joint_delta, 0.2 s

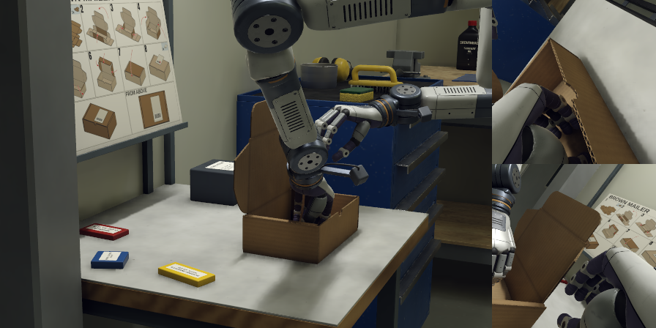R joints -12 44 -11 112 108 -32 -73, 445 -170 143, 37 52 -77, 46 61 64, 23, tips 15 28 124, 21 66 126, 4 66 125, -12 67 121, -28 68 109. L joints 82 25 -137 102 11 -9 48, 415 31 18, 19 -2 -98, 2 100 -2, 29, tips 15 -25 124, 21 -69 125, 4 -70 125, -12 -70 122, -28 -72 109. Torso joints 801. Base. Camera -64 1410 477, 40 -89 -22, -91 -41 1

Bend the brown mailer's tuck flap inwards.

R562569442556358567797513t500493501i500507500m500507501r500507500l500507500 L487491498482499500500508t502501500i501485502m500500500r500500500l500500500 B500500500
